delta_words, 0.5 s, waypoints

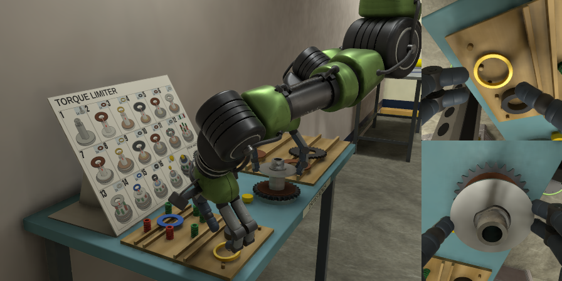R 154 315 878, 0 100 0, 100 0 -9, 80, tips 0 -49 145, 12 48 147, -12 48 147. L 25 351 613, 17 98 11, -55 0 83, 44, tips 0 32 130, 12 -30 130, -12 -30 131. Base. Camera 392, 0 28 96, 100 0 0

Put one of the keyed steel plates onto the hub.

R down 37 tipaway 0 close 15t500517499i500486500m500485500 L right 0t500500500i500501500m500499500 B500500500
